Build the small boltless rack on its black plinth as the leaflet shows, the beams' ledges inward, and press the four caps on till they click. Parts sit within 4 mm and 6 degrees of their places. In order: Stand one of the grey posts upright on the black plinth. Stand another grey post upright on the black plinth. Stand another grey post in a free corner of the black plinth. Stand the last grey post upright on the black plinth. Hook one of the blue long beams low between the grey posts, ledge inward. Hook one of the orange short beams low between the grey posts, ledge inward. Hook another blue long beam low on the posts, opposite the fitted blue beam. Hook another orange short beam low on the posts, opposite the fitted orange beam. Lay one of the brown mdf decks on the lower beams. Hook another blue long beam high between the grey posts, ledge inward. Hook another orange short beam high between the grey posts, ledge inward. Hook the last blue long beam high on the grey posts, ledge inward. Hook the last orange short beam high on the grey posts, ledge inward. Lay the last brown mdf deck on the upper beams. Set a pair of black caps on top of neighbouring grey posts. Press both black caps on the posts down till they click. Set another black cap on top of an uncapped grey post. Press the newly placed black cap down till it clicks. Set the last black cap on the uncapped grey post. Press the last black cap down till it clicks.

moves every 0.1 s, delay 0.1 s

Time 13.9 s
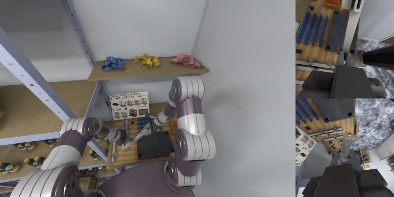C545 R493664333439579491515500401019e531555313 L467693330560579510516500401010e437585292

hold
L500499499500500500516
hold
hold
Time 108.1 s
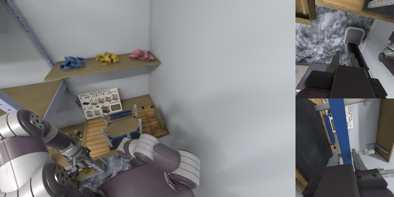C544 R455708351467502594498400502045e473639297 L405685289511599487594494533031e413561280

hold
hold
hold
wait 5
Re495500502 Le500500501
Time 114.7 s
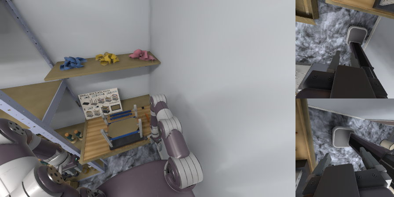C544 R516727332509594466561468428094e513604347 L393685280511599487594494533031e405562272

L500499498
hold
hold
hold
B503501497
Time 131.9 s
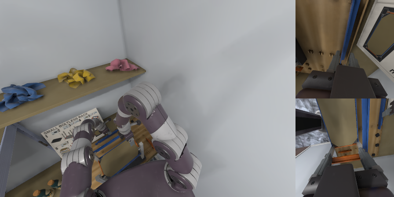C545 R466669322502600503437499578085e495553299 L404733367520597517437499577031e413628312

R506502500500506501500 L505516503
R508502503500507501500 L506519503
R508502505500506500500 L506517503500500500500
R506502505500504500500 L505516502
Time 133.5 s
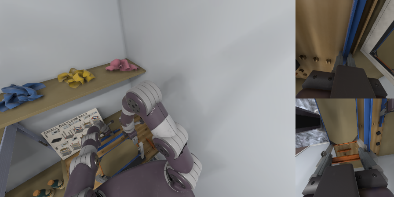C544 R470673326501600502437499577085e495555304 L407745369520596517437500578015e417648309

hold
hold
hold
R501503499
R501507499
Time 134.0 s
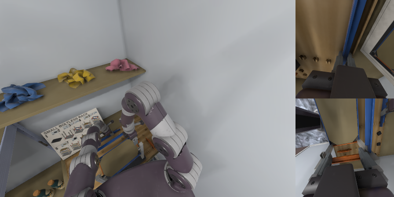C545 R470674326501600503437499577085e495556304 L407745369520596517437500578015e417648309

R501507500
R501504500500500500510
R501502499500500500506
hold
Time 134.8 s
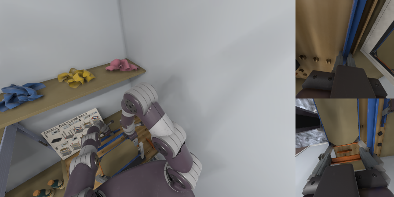C545 R470677326501600502437499577091e493557305 L407745369520596517437500577015e416644310

R498486497 L504455496
R496474494500501501500 L509447488499501501500
R498468491499509501500 L515442479499502500500
R501470492498518502500 L519441474499503500500
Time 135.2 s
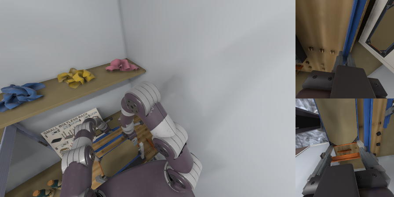C545 R469670324500600502438498579091e498552300 L409726366519597518437498578015e416614313

R509478500497527502500 L521442471499503500500
R516487510497534501500 L522443471499503499500
R522496519496538499500 L523444471499503499500
R526503523495541497500 L523445471498504499500
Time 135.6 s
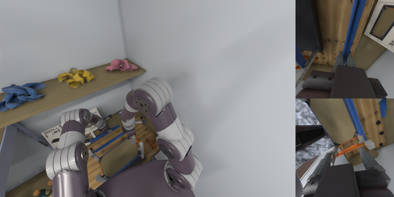C544 R473662327498600498477501597091e504549301 L417702356520596517440498580015e420586308

R530510522495541497500 L523445470498504500500
R531514521496541497500 L524445469499503500500
R531519519496541497500 L525446468499503499500
R530524516496541496500 L526448467499503499500
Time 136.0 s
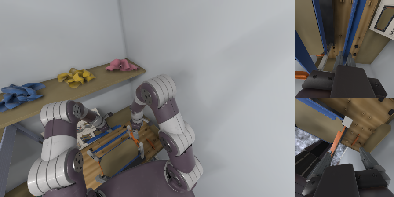C545 R485667336499600491537509592091e508553311 L426679343520597516443498582015e428564294

R526530513496542496500 L528452467
R522535511496542496500 L531458466
R519539509497541496500 L535472464499499499500
R518541507497541496500 L538486462499497499500
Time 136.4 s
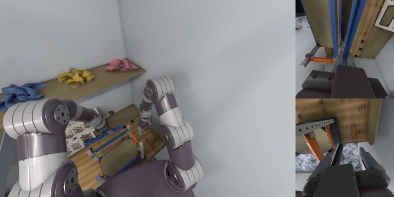C544 R494678342497599485580511559091e510560322 L436662332521597516445498583015e435552281

R517542506497542496500 L542499459499495499500
R516542507497542497500 L544510457499495499500
R516542507498541497500 L540518460500495499500
R516543506498541497500 L532521466500496499500
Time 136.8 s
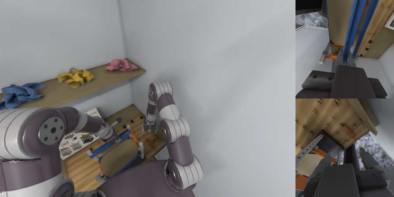C544 R501696346492598482600508501091e513574335 L454661316520597517440499580015e444546270

R515544506498541498500 L521521475
R514545506498540498500e515542522 L512518483499499500500
R512544505498535498500e513542519 L505511491
R509542504498527498500e510540514 L501503496500500500500
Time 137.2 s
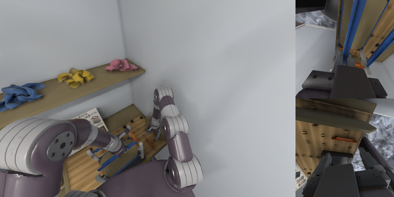C544 R508717350485598485578503438091e520595347 L464671305519597517436499577015e449552268

R504535501499516499500
R500526498500507499500
R499514497
L499500498
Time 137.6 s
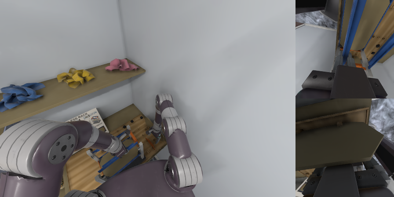C545 R509730350483598486563500423091e521606349 L464671305520597517436499577015e448551266

R499500499
hold
hold
L500499499
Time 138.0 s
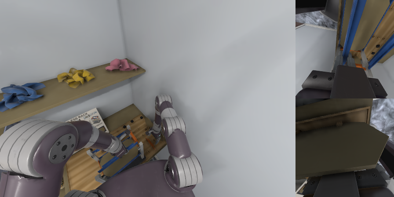C545 R509731350483598487564500423091e521606349 L464671305520597517436499577015e448551267

hold
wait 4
L499500498
hold
hold
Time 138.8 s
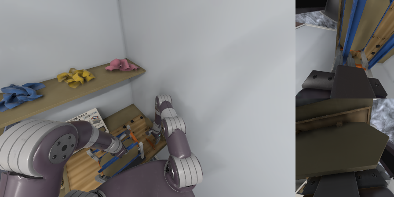C545 R509731350483598487564500423091e521606349 L463671305520597517436499577015e448551267

hold
R498507497500501501500 L502500499499499500500
R496516495 L505502499499498500500
R496519496 L505503496500497500500
R497517497 L504502494500497500500
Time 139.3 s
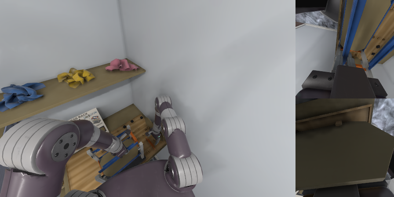C544 R508734349482598487563501422091e521610349 L464672305519597516435500576015e449552268

R497516496 L502501492500498500500
R497514497 L500501493500499500500
R498508498 L499500494
R499502499500500500460 L499500495500501500500
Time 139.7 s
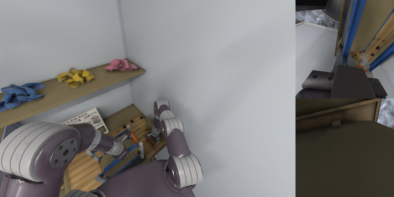C544 R507742348482598487563501422091e519618349 L466672303519597517433500574015e450553265

R500499500500500500460 L501500494500503500500
R500499499500500500460 L504500494500504500500
R500499499500500500490 L504500494500503500500
R500499499500500500490 L503501496499502500500
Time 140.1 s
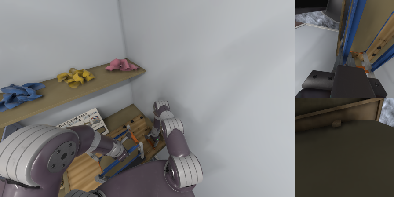C545 R507743348482597486563501422085e519618349 L467673301519597517436500577015e450553264

R500499499500500500490 L502502498
L501504499
L500505499
L500506499501500500500
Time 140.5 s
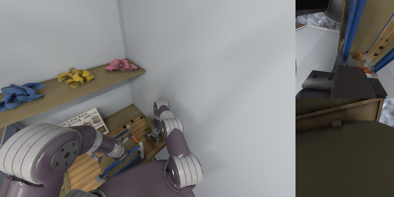C545 R507743348482597486563500422085e519618349 L467674300520597515437501578015e450554265

L500504498
hold
hold
L500500499
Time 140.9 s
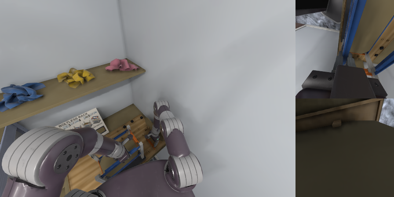C544 R507743348482597486563500422085e519618349 L467676300520597516437500578015e450556265

hold
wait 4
R499498498
hold
hold
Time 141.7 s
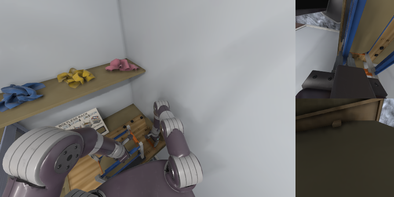C545 R507742348482597486563500422085e519618349 L467676300520597516437500578015e450556265

hold
L499503499
R500497499 L499506498
R500486499 L500505498
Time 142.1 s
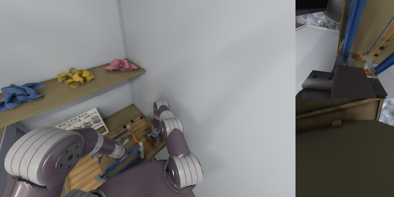C545 R507742348482597486563500422085e519618349 L467677301520597516437500578015e450556265

R500473498 L500503498500500500513
R498461497 L500502499
R495454494500499500500
R491447491500498500500
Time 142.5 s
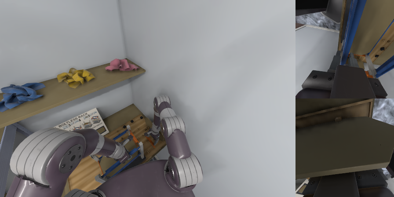C545 R506727348482598487563501423085e518602347 L467679300520597516437500578028e450558265

R487442489499497500500 L499497498
R485440488499497500500 L497487496
R484440488499497500500 L494477494500501500500
R484440487499497500500 L491475493497502498500
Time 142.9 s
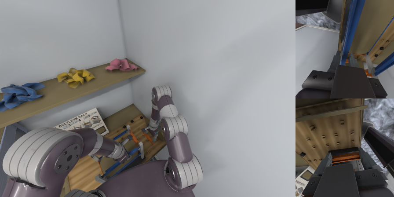C545 R500702344483598487566501425085e515578338 L466674299520597516437500578028e450554264

R484441487499496500500 L488479491493504497500
R482441487499496500500 L482486489490508498500
R481441487499497500500 L476493488489512498500
R479442486499497500500 L466499485492517498500
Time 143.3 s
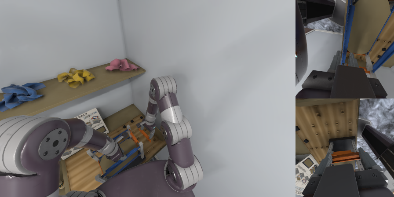C544 R493677339483598486570502428085e513558321 L459667296525597502446512583028e445547268

R477445483499497500500 L456503483498522497503
R472453478 L449506482508527495500
R465463474 L446508483515529494500
R458476470499501500500 L445509483519530496500
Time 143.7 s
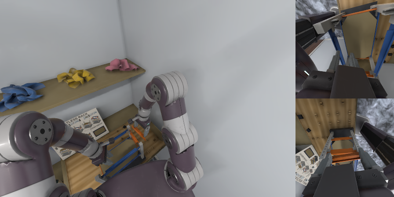C544 R481657330484598485572501430085e513546304 L439669289532595500481506598031e431550267

R453488467499502500500 L444510483520531499500
R450497465499503501500 L445512481520531503500
R449502464499503501500 L446514478520531507500
R450506463499504501500 L449516473518531510500
